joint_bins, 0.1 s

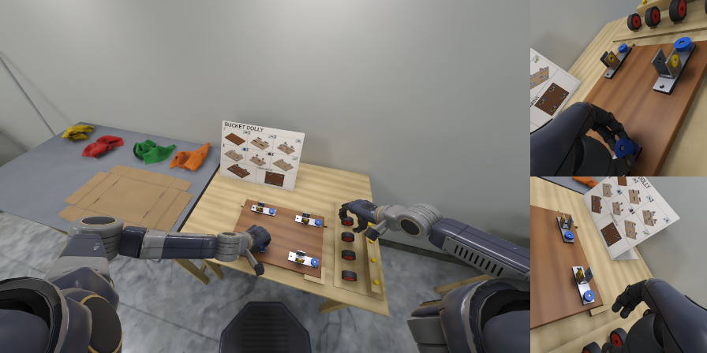R joints 88 82 -119 109 69 -28 4, 409 -306 162, 0 0 -100, 91 42 0, 42, tips 15 18 124, 24 75 125, 6 75 125, -10 40 66, -21 39 60. L joints 40 56 -128 100 10 -41 60, 365 18 43, 1 0 -100, -72 70 0, 16, tips 21 -32 124, 24 -66 126, 4 -60 125, -10 -42 56, -22 -42 51. Torso joints 699. Base. Head 0 49. Camera 112 0 757, 66 0 -75, 0 -100 0

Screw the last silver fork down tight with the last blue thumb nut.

128 128 128 128 128 128 128 111 128 128 128 128 128 128 128 128 128 128 128 128 128 128 128 128 128 128 128 128 128 128 3 130 132 131 128 125 129 128 126 130 128 128 128 128 128 128 128 128 128 128 128 128
